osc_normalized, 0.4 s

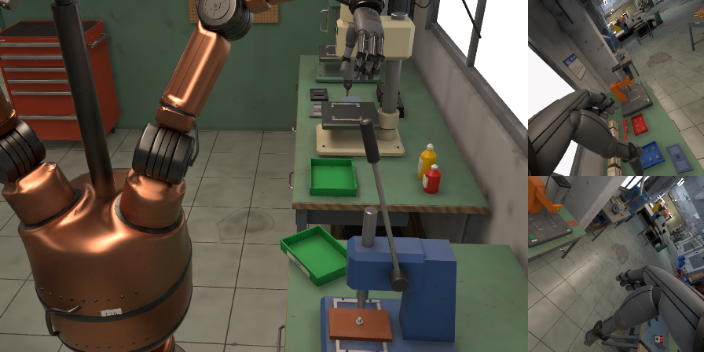R 428 33 1707, 0 0 -100, 100 0 0, 81, tips 13 -10 103, 18 89 104, 3 90 105, -11 90 102. L 72 558 1647, 24 -25 -94, -95 -27 -17, 64, tips 13 -1 104, 18 -77 105, 3 -78 105, -10 -78 102. Camera 969 476 1959, -85 -8 -52, -8 100 -2

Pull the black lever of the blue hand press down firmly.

done
